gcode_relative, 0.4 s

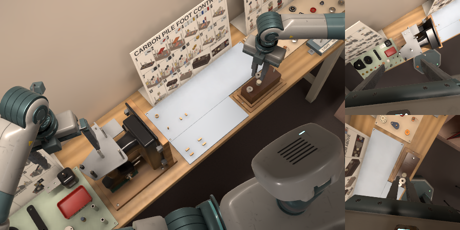R 539 -194 126, -1 1 -100, -79 -61 0, 22. L 361 451 400, 0 0 -100, 0 -100 0, 128. Base. Camera -54 238 1260, 44 -7 -90, -33 -94 -9

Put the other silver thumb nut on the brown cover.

T1 G91 G1 X19.6 Y-56.9 Z0.3 A0.3 B-0.2 C27.8 S0.1
T2 G91 G1 X0.0 Y-0.4 Z0.1
